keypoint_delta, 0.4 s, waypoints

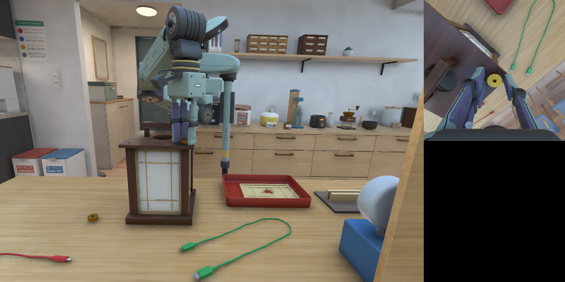R -61 115 518, 0 100 0, 69 0 -73, 33. Base. Camera 1159, 1 24 97, 100 -3 0

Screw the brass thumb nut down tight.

R500501501497500462503500538 B500500500
